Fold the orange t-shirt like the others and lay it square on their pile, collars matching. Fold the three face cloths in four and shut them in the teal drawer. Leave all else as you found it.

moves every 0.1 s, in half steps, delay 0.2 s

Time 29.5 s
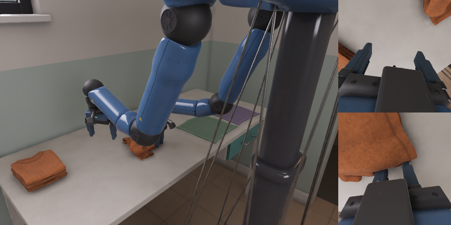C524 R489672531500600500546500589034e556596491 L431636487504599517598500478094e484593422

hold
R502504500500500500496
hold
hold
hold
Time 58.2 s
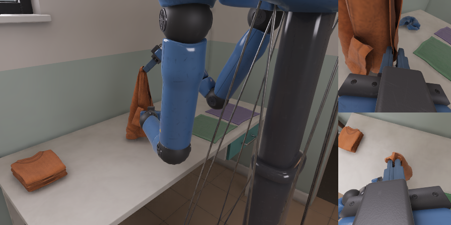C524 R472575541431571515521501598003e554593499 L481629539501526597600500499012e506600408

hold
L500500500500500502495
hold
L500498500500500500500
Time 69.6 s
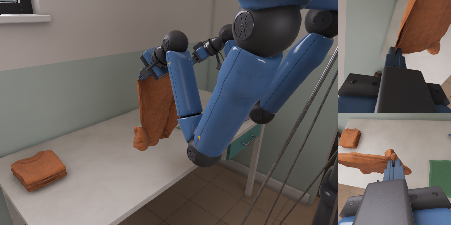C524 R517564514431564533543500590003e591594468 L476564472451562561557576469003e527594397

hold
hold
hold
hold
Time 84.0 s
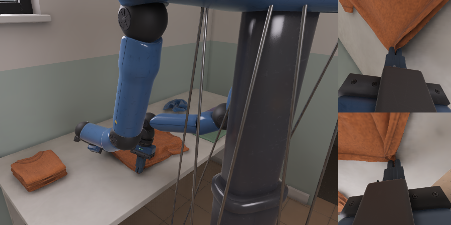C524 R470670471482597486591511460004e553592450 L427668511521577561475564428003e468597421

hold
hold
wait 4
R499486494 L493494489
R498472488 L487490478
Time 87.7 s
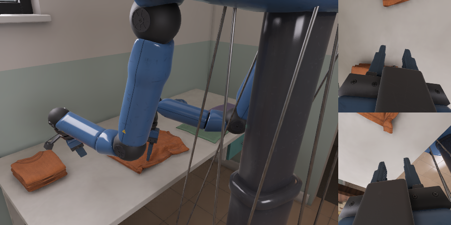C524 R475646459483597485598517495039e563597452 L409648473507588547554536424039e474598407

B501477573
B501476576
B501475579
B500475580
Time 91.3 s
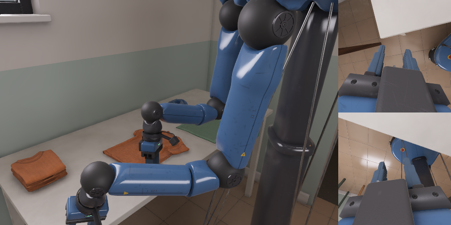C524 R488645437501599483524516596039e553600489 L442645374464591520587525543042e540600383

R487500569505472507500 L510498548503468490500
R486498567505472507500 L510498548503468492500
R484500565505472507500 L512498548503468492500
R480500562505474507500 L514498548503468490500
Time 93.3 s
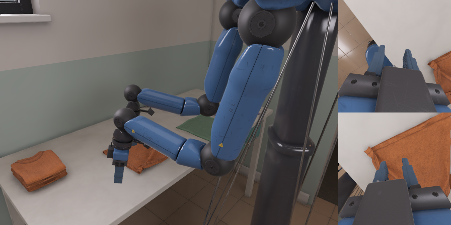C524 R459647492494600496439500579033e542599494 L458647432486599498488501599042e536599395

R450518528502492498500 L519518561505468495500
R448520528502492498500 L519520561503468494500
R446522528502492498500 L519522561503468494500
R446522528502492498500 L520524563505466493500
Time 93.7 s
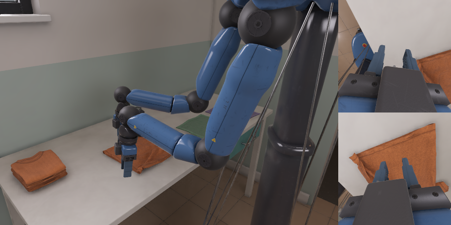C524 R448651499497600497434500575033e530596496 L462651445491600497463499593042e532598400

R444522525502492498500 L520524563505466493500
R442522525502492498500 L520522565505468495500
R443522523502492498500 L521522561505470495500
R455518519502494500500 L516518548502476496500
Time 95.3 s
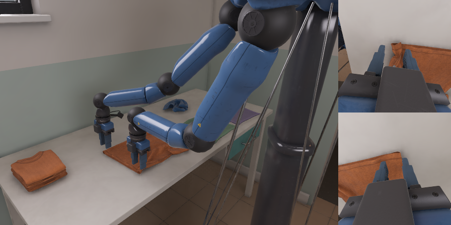C524 R426662510500600500426500567033e501579501 L471663471500600500426500568042e525593413

R497526506 L499530506
R498520504502500500500 L501522504
R498514502 L502516502
R500506500
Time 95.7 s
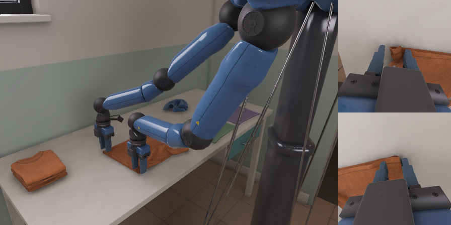C524 R425669511500600500426500567033e496574502 L471669472500600500426500567042e524591415

hold
L500498500502500502492
hold
L500500500500500500500
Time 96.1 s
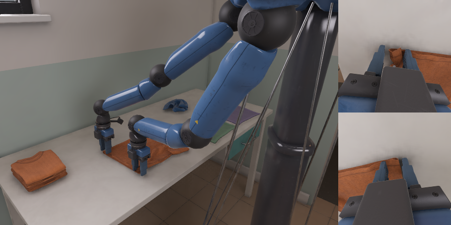C524 R425671511500600501426500567033e493570502 L471671472500600500426500567042e523591416

hold
hold
hold
L500500500500500500492
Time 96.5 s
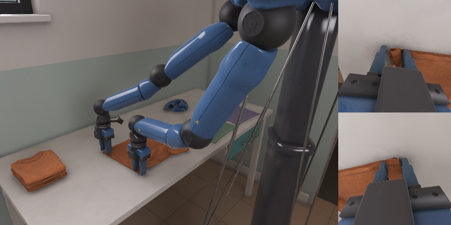C524 R425671511500600501426500567033e493571502 L471671472500600500426500567034e523591416

hold
hold
hold
L502498500500498500490
L502498500500498500490
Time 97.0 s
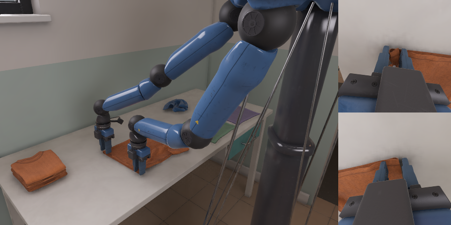C524 R425670511500600501426500567033e493571502 L471672472500600500426500567026e523591416

hold
L500500498
L500500498500502500494
L500500500
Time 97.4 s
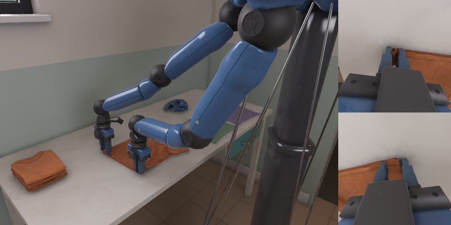C524 R425671511500600501426500567033e493571502 L471671472500600500425500566016e523591416

hold
hold
L500500500500500500495
L500500500500500500495
hold
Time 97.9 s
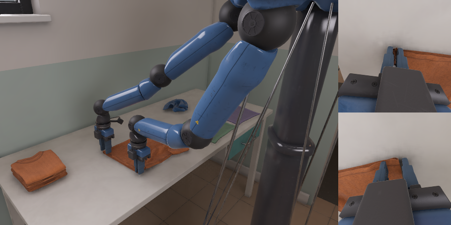C524 R425671511500600501426500567033e493571502 L471672472500600500426500567009e523591416

hold
hold
L500500500500500500490
hold
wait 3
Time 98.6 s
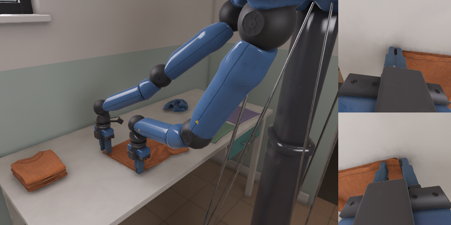C524 R425670511500600501426500567033e493571502 L471672472500600500426500567004e523591416

R500500500
R500502500
R500504500
hold
R500502500
R500502500
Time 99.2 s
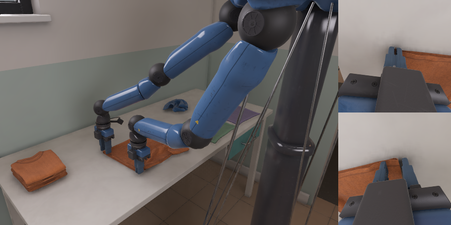C524 R425671511500600501426500567033e492569502 L471672472500600500426500567004e523591416

hold
R502502500
R502502500
hold
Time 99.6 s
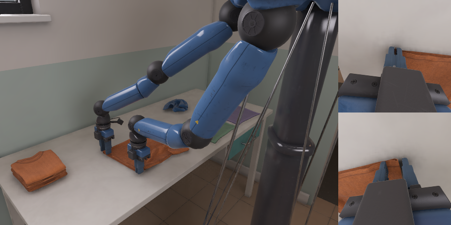C524 R425672511500600501426500567033e490567503 L471672472500600500426500567004e523591416

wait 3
L502498500
R498500500e508516499
Re520534499
Re525540497
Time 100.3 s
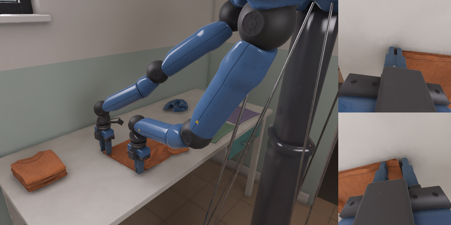C524 R425672511500600501426500567033e490567503 L471671472500600500426500567004e523591416

R500498500e522538499 Le502514498
Re520536499 Le502516498
Re518534498 Le502518498
Re516532498 Le502518498
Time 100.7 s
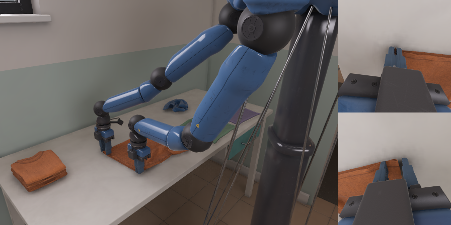C524 R425672511500600501426500567033e494574502 L471671472500600500426500567004e524594415

Re514532500 Le502520498
Re512530500 Le502520498
Re510528499 Le502518498
Re508524499 Le500518498
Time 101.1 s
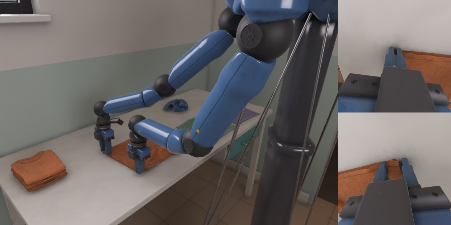C524 R425672511500600501426500567033e498582502 L471671472500600500426500567004e525598415

Re506522499 Le500516498
Re506520499 Le500514500
hold
Re504512500 L500500500e500510500
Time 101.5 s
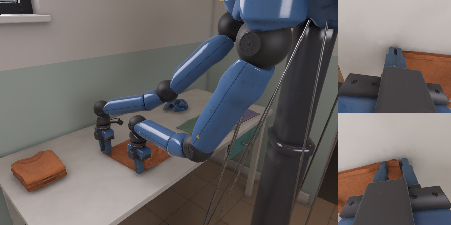C524 R425672511500600501426500567033e500588501 L471671472500600500426500567004e525602414

Le500510500
hold
hold
hold
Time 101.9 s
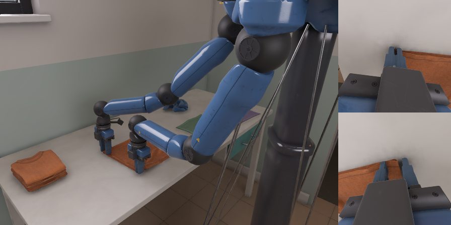C524 R425672511500600501426500567033e501591501 L471671472500600500426500567004e525605414

hold
R500502500
R500506500
R500506500
R502506500
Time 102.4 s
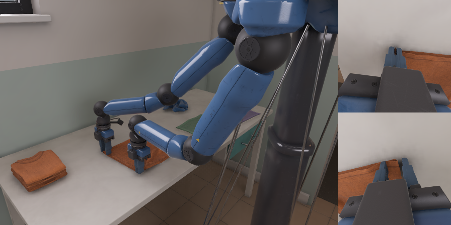C524 R425672511500600501426500567033e501591501 L471671472500600500426500567004e525605414

hold
R502504500500500500497
hold
R500506500500500500493
hold
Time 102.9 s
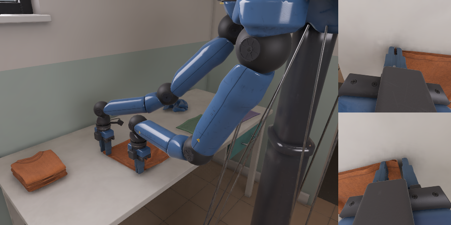C524 R425673511500600500426500567033e500590501 L471671472500600500426500567004e525605414

R502504500500500500496
hold
R500506502500500500496
hold
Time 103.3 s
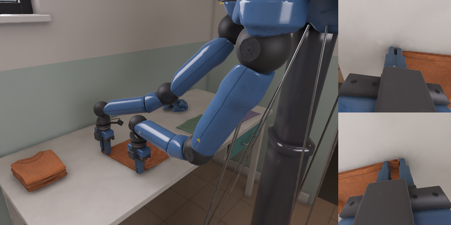C524 R425673511500600500426500567022e500590501 L471671472500600500426500567004e525605414

R502506500502500500496
hold
R500506502500500500495
hold
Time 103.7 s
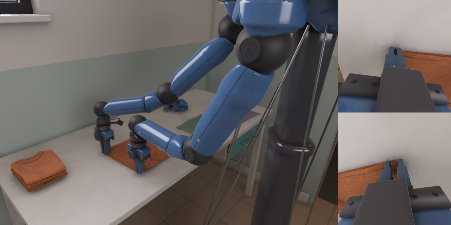C524 R425673511500600500426500567015e500590501 L471671472500600500426500567004e525605414

R500506500500500500497
R502506500
R502506502502500500497
hold
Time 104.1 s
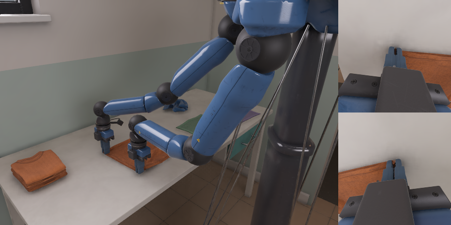C524 R425673511500600500426500567006e500590501 L471671472500600500426500567004e525605414

hold
hold
hold
R500506500500500500490
hold
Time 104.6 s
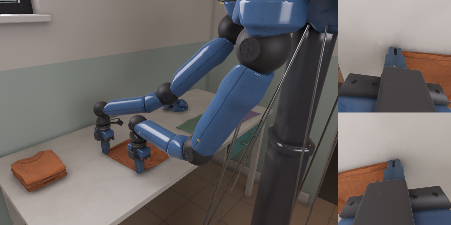C524 R425673511500600500426500567003e500590501 L471671472500600500426500567004e525605414

hold
R503490504500498504500 L502486502501498504500
R505472509499498510500 L503470504503498506500
R509450511496498514500 L509454507503500510500
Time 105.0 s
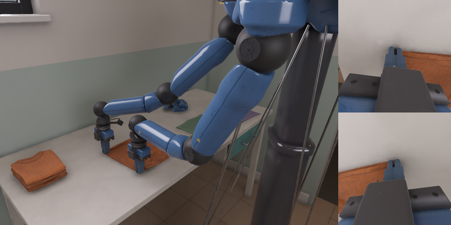C524 R425672511500600500426500567002e500590501 L471671472499600500425499567004e525605414

R512434514496498516500 L511440509504498515500
R514430514496498516500 L511436509506498515500
R514432516496500516500 L511436509504500515500
R512434518494504515500 L509436509504504517500
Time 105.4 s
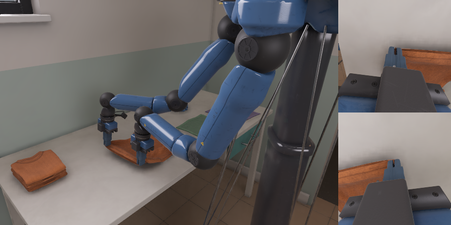C524 R427661514489599498425493566002e511598502 L473660474490599504425490565004e529607411

R512434518494504517500 L509436509504506517500
R516434520494504517500 L509434511506506517500
R516432520494506517500 L511432511506504517500
R516432520494506517500 L509432507504504517500
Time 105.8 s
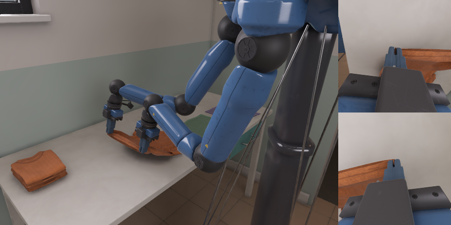C524 R430646518476597494428486568002e519603503 L475645476478597508429478567004e533608409

R516434516494506517500 L505432507504506519500
R514432514494508517500 L501432504504508519500
R517432512492510515500 L498432502502510518500
R517430508490512515500 L493430495498512518500
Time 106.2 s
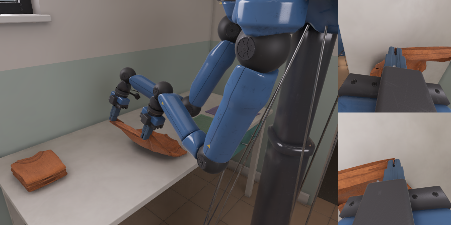C524 R434630522463592491433480572002e525605504 L476630478465593513436466569004e536609409

R517430506490516515500 L489428489496516520500
R520430504488518515500 L486428480495518522500
R520430504488518515500 L485430474495516522500
R518432500488518515500 L483434472494516519500
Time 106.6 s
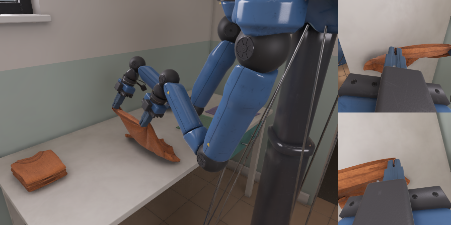C524 R438615523451587489444478580002e529607505 L475614477454587517449458575004e536608410

R518436498488518515500 L480436469494516519500
R517442494488516513500 L478440467492516519500
R514446488486516512500 L476444465490514517500
R510448481487516510500 L473448460488514517500
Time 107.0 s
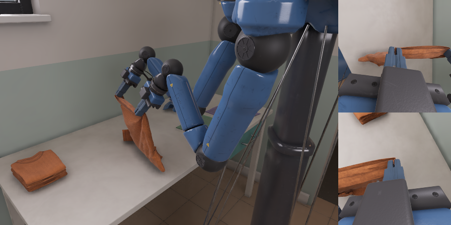C524 R442600523440579489458481589002e531607506 L470599470443580520466455583004e535608410

R509448473487516508500 L469448454486514516500
R508450465487516508500 L466450451486514514500
R505454460487516508500 L462454449486514514500
R503460458487516508500 L460460447486514516500
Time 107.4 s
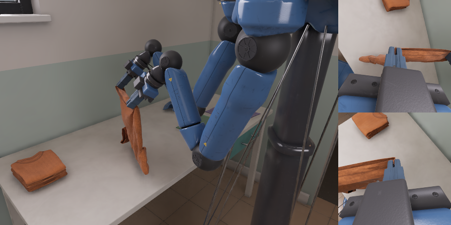C524 R444588518433573490471487595002e531607506 L464587461436574520481460590004e532608411

R501466458489516509500 L460466447486514516500
R499474456489514509500 L460474447486512512500
R498480455489514507500 L463478445487510510500
R496482455489512505500 L463482445487510510500
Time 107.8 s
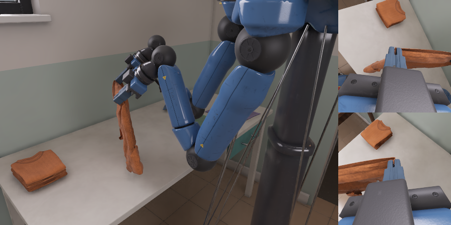C524 R445580509427568492484495599002e529607503 L455579449430568520495468595004e528607409

R496484451491512505500 L461484445487508508500
R493486447492512503500 L459486442487508508500
R489488444492510503500 L457488442485508508500
R487490440492510503500 L457490440485508508500
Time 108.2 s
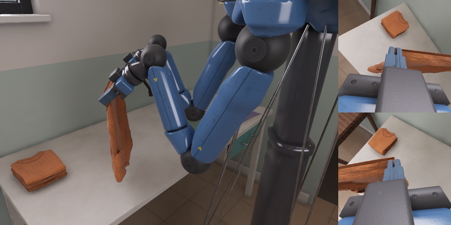C524 R444576498423564494494501600002e529607498 L446575437426565518504477597004e523607405

R487492440491512505500 L459492442487508508500
R490496452494510503500 L466496453489506507500
R492498467496506501500 L478498469494504503500
R496498483496502501500 L490498485496502501500
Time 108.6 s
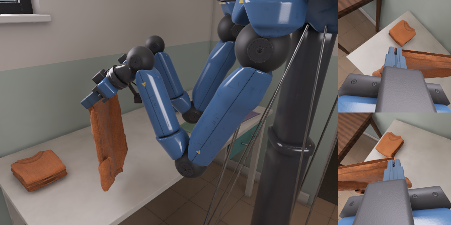C524 R441574485421562497502508600002e527607491 L436573424424562517512488599004e519606400

L498498498498500502500
hold
hold
hold
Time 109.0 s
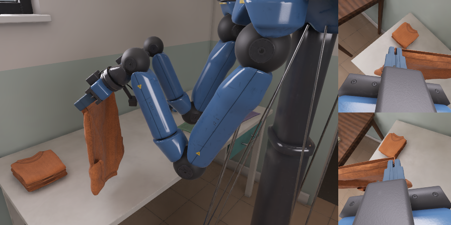C524 R440574482421561497503510599002e527607489 L434573421423562516513491599004e517606398

hold
B498501498
B493505492
B486509483
